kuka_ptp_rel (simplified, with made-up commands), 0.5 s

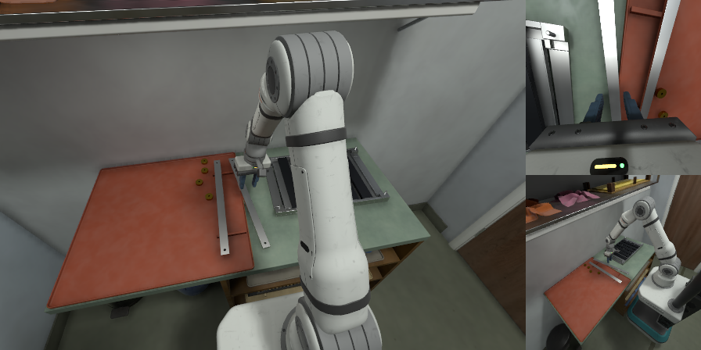R joints -5 30 112 18 37 -20, 549 84 892, 1 19 -98, -17 97 19, 36. Torso joints 488. Base. Camera 2 135 1519, 67 -13 -73, -19 -98 0

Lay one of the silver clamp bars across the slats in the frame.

PTP_REL {A1 -0.66, A2 0.08, A3 0.81, A4 0.39, A5 -0.97, A6 0.16}
